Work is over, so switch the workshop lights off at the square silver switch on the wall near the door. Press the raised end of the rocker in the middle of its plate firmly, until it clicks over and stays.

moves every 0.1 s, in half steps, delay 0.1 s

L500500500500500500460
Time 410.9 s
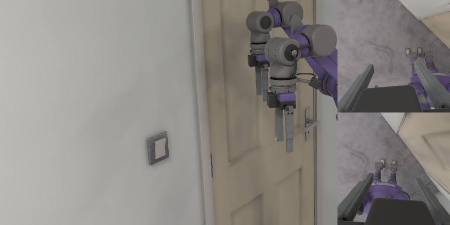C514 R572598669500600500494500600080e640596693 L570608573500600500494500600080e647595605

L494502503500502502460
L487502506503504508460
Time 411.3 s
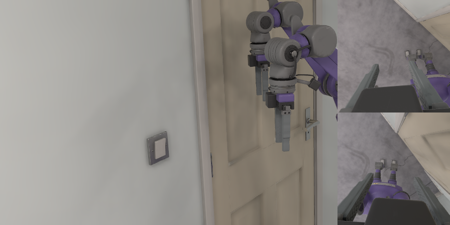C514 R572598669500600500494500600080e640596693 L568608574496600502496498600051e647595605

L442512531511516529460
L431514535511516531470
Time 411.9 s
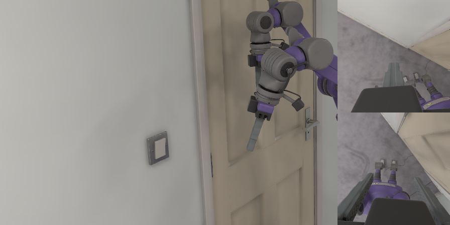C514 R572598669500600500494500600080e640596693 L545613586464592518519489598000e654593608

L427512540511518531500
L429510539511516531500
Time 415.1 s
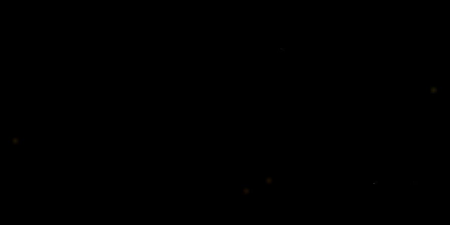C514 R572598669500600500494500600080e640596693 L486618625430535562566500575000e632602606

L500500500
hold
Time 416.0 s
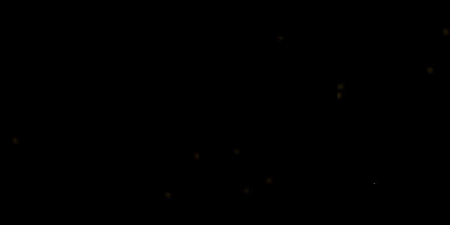C514 R572598669500600500494500600080e640596693 L488618624430535562566500575000e633602606

L566500441500500500540
L569500439500500500540
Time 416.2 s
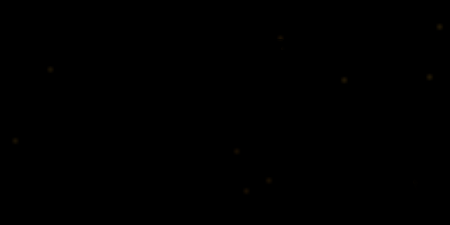C514 R572598669500600500494500600080e640596693 L493618619430535562566500575005e637599606

L564500444500500500540
L548500458500500500540
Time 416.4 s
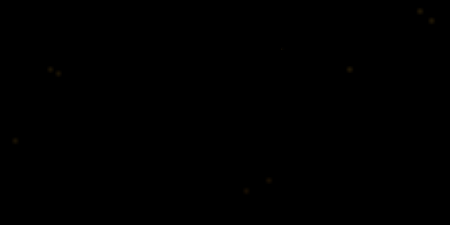C514 R572598669500600500494500600080e640596693 L501618612430534562566500575034e643596606

L530502473500500500532
L514502488
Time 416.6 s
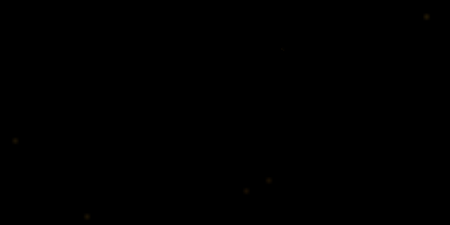C514 R572598669500600500494500600080e640596693 L506618607429534562566500575062e647595606

hold
hold
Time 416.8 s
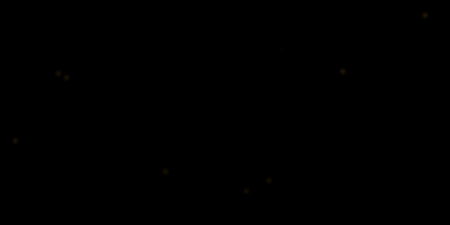C514 R572598669500600500494500600080e640596693 L508618606429534562566500575080e648594606

hold
hold
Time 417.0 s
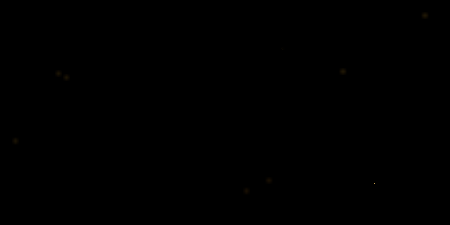C514 R572598669500600500494500600080e640596693 L508618606429534562566500575080e648594606

hold
hold
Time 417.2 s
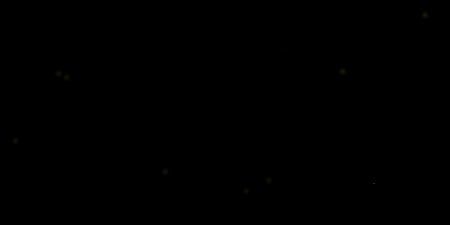C514 R572598669500600500494500600080e640596693 L508618606429534562566500575080e648594606

hold
hold
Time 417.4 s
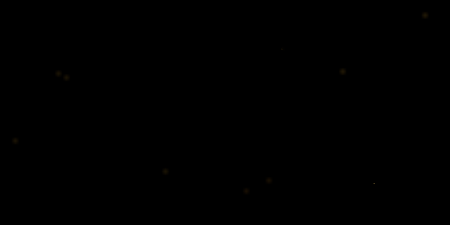C514 R572598669500600500494500600080e640596693 L508618606429534562566500575080e648594606

hold
hold
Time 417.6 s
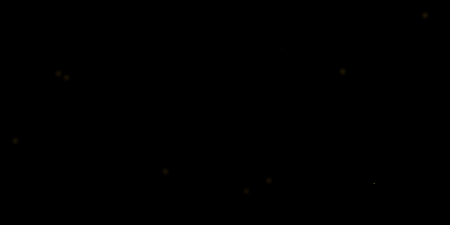C514 R572598669500600500494500600080e640596693 L508618606429534562566500575080e648594606

done
